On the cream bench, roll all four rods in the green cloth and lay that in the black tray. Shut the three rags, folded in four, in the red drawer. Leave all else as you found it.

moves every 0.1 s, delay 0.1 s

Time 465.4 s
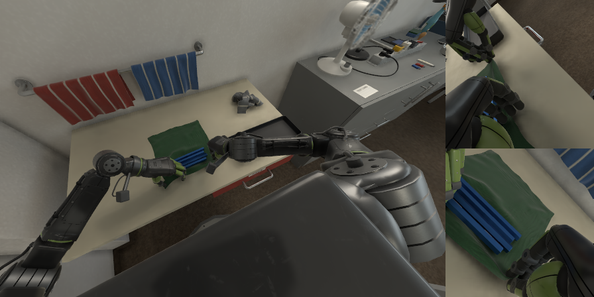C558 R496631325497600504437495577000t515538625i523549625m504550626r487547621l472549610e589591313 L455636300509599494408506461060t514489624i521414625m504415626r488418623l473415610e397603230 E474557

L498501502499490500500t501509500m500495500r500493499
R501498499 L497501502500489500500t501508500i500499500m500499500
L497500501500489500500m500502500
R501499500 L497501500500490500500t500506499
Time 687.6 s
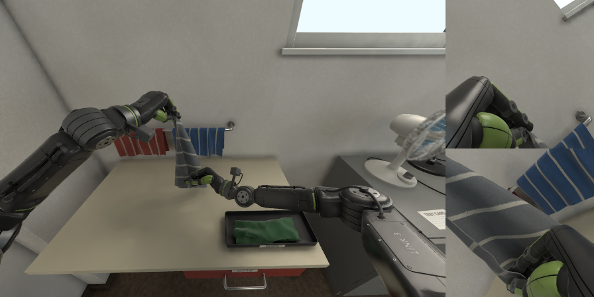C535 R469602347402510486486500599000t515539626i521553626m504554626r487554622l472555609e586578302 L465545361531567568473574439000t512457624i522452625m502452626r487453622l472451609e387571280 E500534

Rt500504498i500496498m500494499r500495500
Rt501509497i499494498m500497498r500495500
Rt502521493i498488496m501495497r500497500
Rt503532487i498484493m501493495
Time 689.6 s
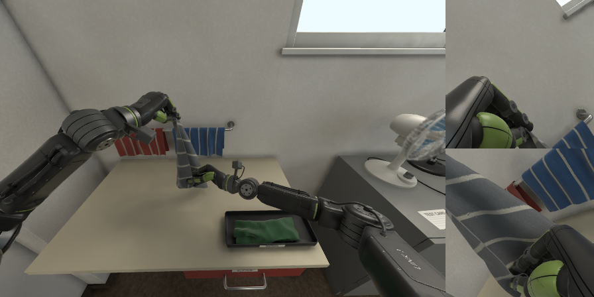C535 R471601348405517476475500597000t512542625i521552626m504552626r487547622l473549609e587591295 L465545360529567568473574438000t512457624i522452625m502452626r487453622l472451609e387571280 E500534

R509493501502490494500 L501502495499498501500
R509492501502490494500t506531486 L501501495500498500500
R510492501503490493500 L500501495500498500500
R511492501504491492500 L500501495500498500500
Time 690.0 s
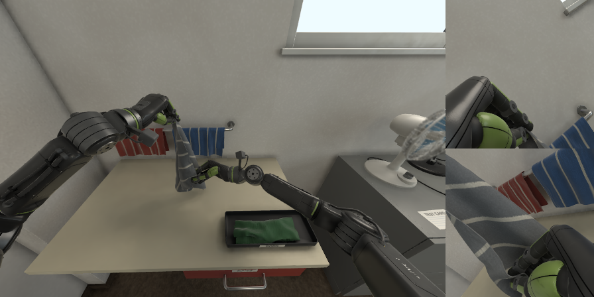C535 R475599348412527462460500592000t512542625i521552626m504552626r487547622l473549609e585594294 L465546358527568568475573437000t512457624i522452625m502452625r487453622l472451609e387571280 E500534

R513491501505493491500 L500502495500497500500
R514490500506495490500 L501502495
R515490500507497490500 L501501495499498500500
R515489499508498492500 L500501495499498500500
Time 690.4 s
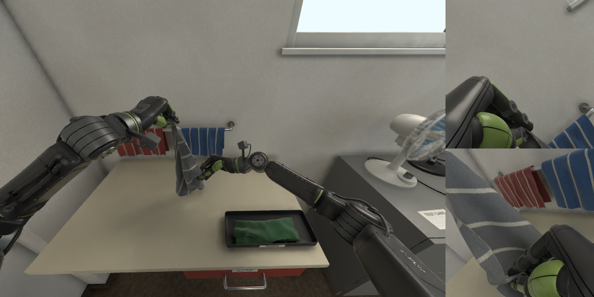C535 R481596349421541455450500587000t512543625i521552626m504553626r487547622l473549609e587587297 L464547357524568569477573436000t512457624i522452625m502452625r487453622l472451609e387572280 E500534

R515489499510499493500 L501501495500498500500
R514489498511499494500 L500502495500498500500
R513489498511499495500 L500502495499498500500
R512489497511499495500 L500501496499498500500
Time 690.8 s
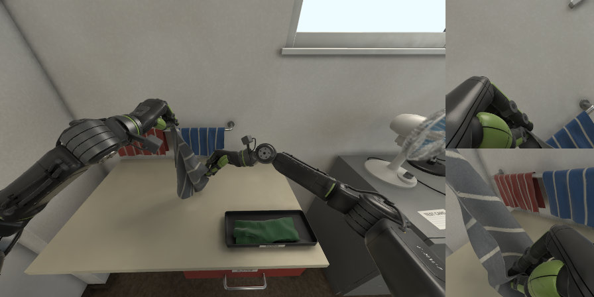C535 R487593349427556461448493585000t512543625i521552626m504553626r487547622l473549609e592581298 L464549355522568569480573435000t512457624i522452625m502452625r487453622l472451609e387573280 E500534

R512488497512499495500 L500501495500498500500
R513488497512499496500 L500502495500498500500
R513489497511499496500 L500502495499497499500
R513488497511499495500e511487497 L500502495
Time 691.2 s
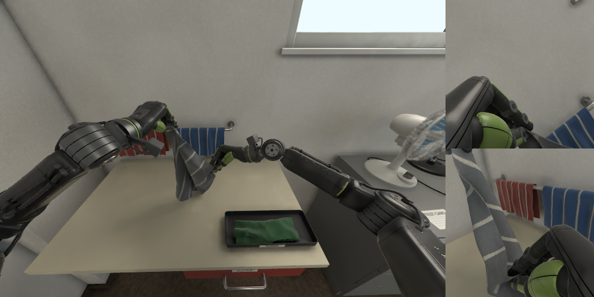C535 R493589349432567470446482582000t512543625i521552626m504553626r487547622l473549609e597577296 L463550354520569569482572433000t512457624i522452625m502452625r487453622l472451609e387573280 E500534

R513487496511500494500 L500502495500498500500
R513486495510501494500 L500502494500498500500
R512486494510503494500 L500502494499498500500
R512486494509505494500 L499502495499498500500
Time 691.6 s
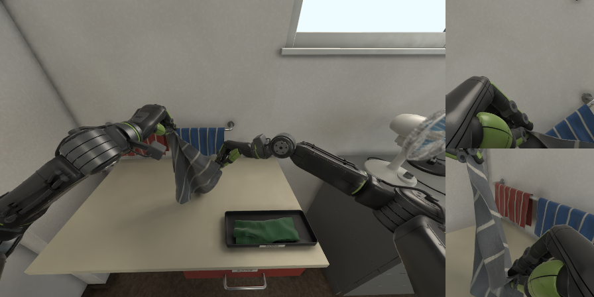C535 R499584348438576482444474579000t512543625i521552626m504553626r487547622l473549609e603571294 L463551352519569570485572432000t513457624i522452625m502452625r487453622l472451609e387574280 E500534

R511487494509507495500 L500502495499498500500
R510489494508508496500 L500503494499498500500
R509490494508509497500 L500503494499498499500
R508490494508509498500 L499503495499498499500
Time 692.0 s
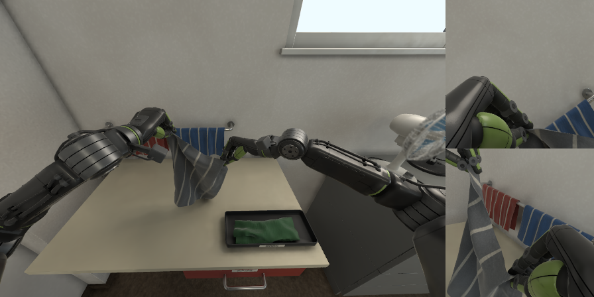C535 R504579347443582499450467580000t512543625i521552626m504553626r487547622l473549609e608566291 L463553350517570569487571431000t513457624i522452625m502452625r487453622l472451609e387574280 E500534

R508490494508509498500 L499502495500498500500
R507490494508509498500 L499502494500498500500
R507491495507509498500 L500503494499498500500
R506491495507510498500 L500503495499498500500
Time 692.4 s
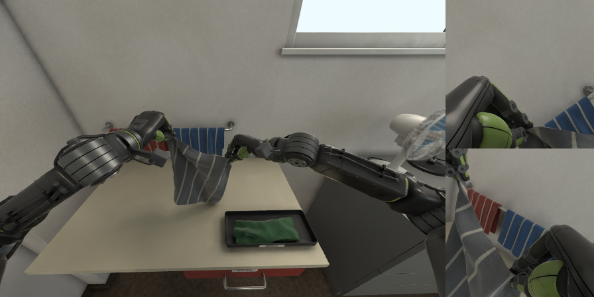C535 R507575345447583517460458582000t512543625i521552626m504552626r487547622l473549609e611565289 L462554348515571569490571430000t513457624i522451625m502452625r487453622l472451609e387575279 E500534

R506490495507510497500 L499502495499498500500
R506490494507510497500 L499502495499498499500
R505490494507510497500 L499502495499498499500
R505490495506510496500e495495506 L500502494499498500500
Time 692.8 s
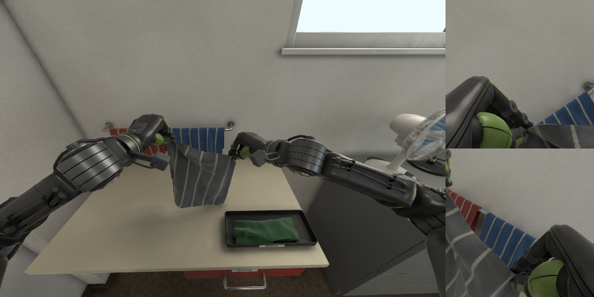C535 R510571344454582533471451582000t512543625i521552626m504552626r487547622l473549609e611565289 L462556346514572568493569428000t513457624i522451625m502452625r487453622l472451609e387576279 E500534

R505489496506510496500e494493507 L500502494499498500500
R505490496506510497500e493494507 L499502495500498500500
R504490495506510497500 L499502496500497500500
R504490495506510496500 L499502495499497500500
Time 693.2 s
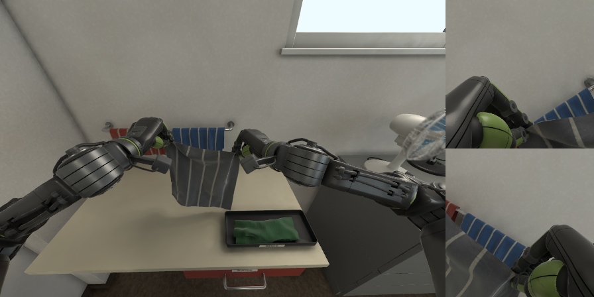C535 R513567343464581547481444581000t512543625i521552626m504552626r487547622l473549609e609563291 L461557344512572568495569428000t513457624i522451625m502452625r487453622l472451609e388576279 E500534

R504490496506511496500 L500501495499498500500
R503491496506511497500 L500501495499498500500
R503491495505511497500 L499501495499498500500
R502492496504510497500e486486511 L499501496
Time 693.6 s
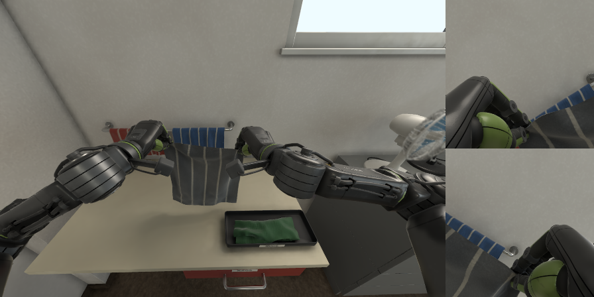C535 R515563342477577559491438578000t512543625i521552626m504552626r487547622l473549609e603561296 L461558343510573567498568426000t513457624i522451625m502452625r487453622l472451609e389576280 E500534

R502492497504509497500 L499501496500498500500
R502493497503507497500 L500501496
R501496498502505498500 L501500497499499500500
hold
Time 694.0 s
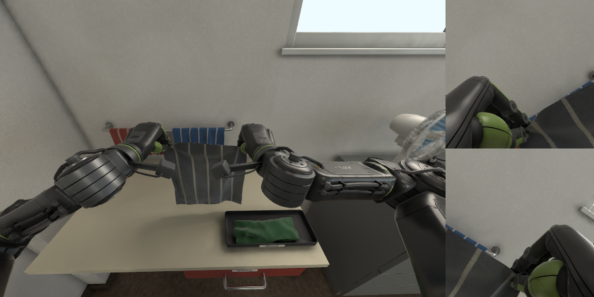C535 R516560341489574566498434575000t512543625i521552626m504552626r487547622l473549609e597556300 L460559341508574567500567426000t513457624i522451625m502452625r487453622l472451609e389577281 E500534

hold
R501499498
hold
hold
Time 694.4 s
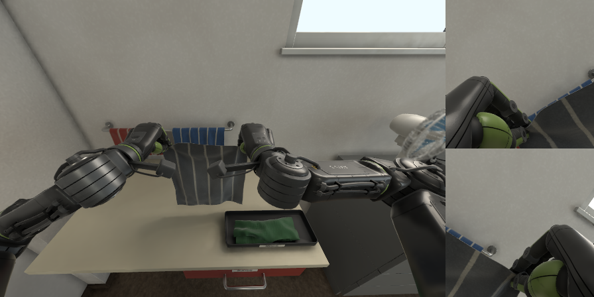C535 R516559341491574567499433574000t512543625i521552626m504552626r487547622l473549609e596556301 L460559341508574566500567425000t513457624i522451625m502452625r487453622l472451609e389577281 E500534

hold
hold
hold
hold
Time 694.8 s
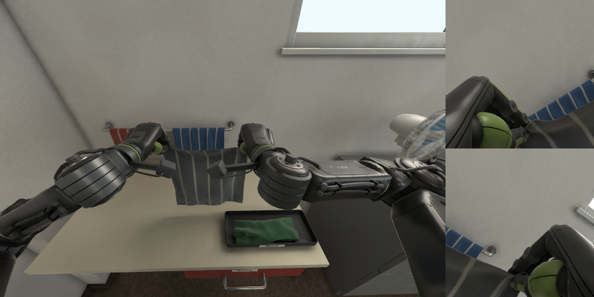C535 R516559341491574567499433574000t512543625i521552626m504552626r487547622l473549609e596556301 L460559341508574566500567425000t513457624i522451625m502452625r487453622l472451609e389577281 E500534

hold
hold
hold
hold
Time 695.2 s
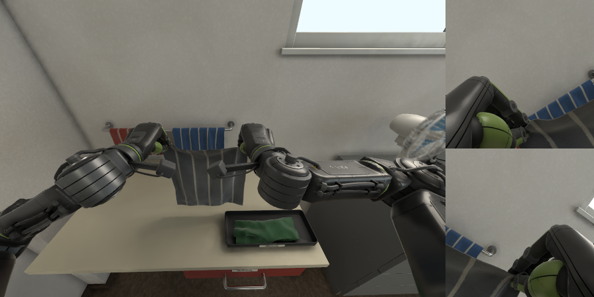C535 R516559341491574567499433574000t512543625i521552626m504552626r487547622l473549609e596556301 L460559341508574566500567425000t513457624i522451625m502452625r487453622l472451609e389577281 E500534

hold
hold
hold
hold
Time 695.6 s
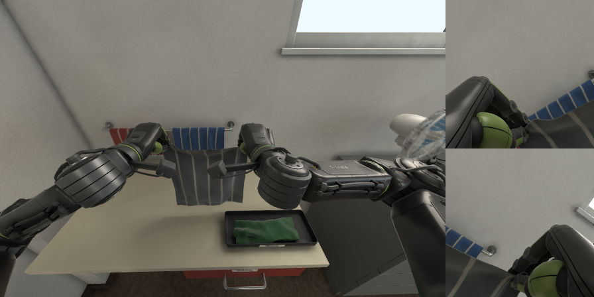C535 R516559341491574567499433574000t512543625i521552626m504552626r487547622l473549609e596556301 L460559341508574566500567425000t513457624i522451625m502452625r487453622l472451609e389577281 E500534

B499501500
B492507500
B481517500
B471528500
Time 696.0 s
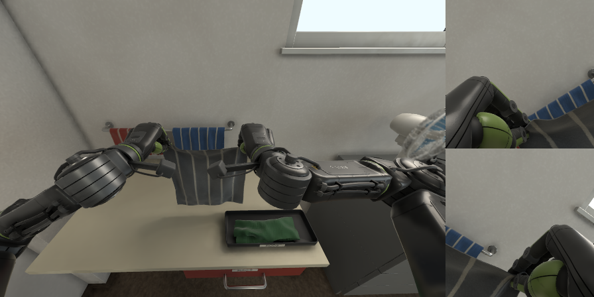C535 R516560341491574566499433574000t512543625i521552626m504552626r487547622l473549609e595556300 L460560341508575566500566425000t513457624i522451625m502452625r487453622l472451609e388577280 E500534

B463535500
B459538500
B459538500
L503500502500500500500 B463535500
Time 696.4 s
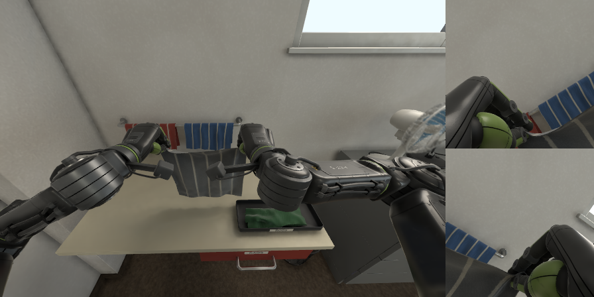C535 R516559340491574567499433574000t512543625i521552626m504552626r487547622l473549609e596556301 L460559340508574567500567426000t513457624i522451625m502452625r487453622l472451609e389576280 E500534

R504501504 B470528500
B480518500
B491508500
hold
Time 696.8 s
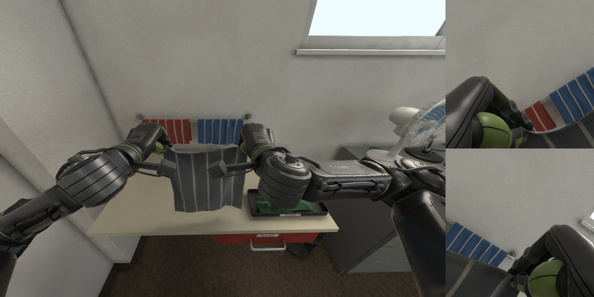C535 R517559342491574567499433574000t512543625i521552626m504552626r487547622l473549609e598556302 L461559342508574567500567426000t513457624i522451625m502452625r487453622l472451609e391577283 E500534

hold
hold
hold
hold
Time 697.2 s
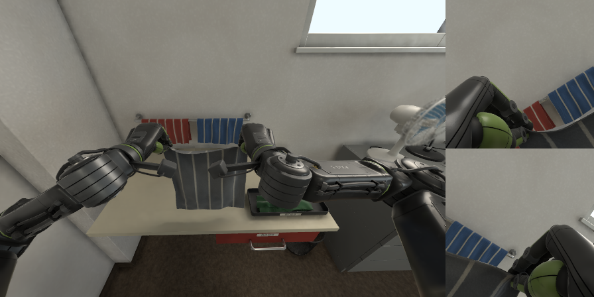C535 R516560341491574566499433574000t512543625i521552626m504552626r487547622l473549609e595556300 L460560341508574566500567425000t513457624i522451625m502452625r487453622l472451609e389577280 E500534

hold
hold
hold
hold
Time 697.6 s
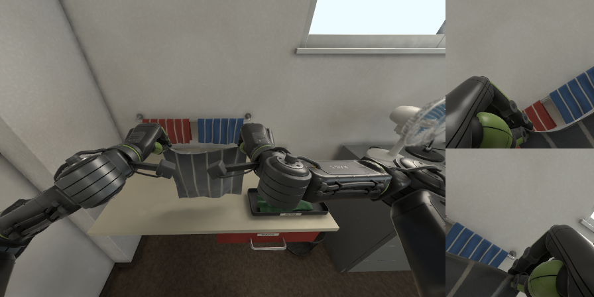C535 R516559341491574567499433574000t512543625i521552626m504552626r487547622l473549609e596556301 L460559341508574567500567426000t513457624i522451625m502452625r487453622l472451609e389577281 E500534

hold
hold
R500498498
hold
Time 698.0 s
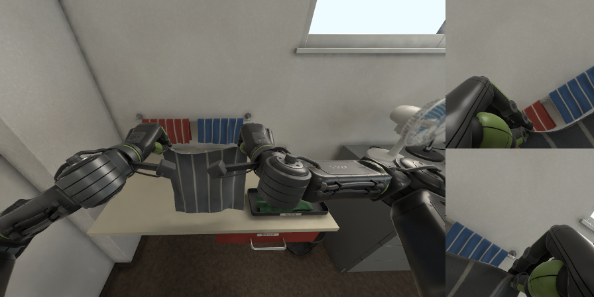C535 R516559341491574567499433574000t512543625i521552626m504552626r487547622l473549609e596556301 L460560341508574567500567426000t513457624i522451625m502452625r487453622l472451609e389577281 E500534

hold
E500512
E500534
E500554
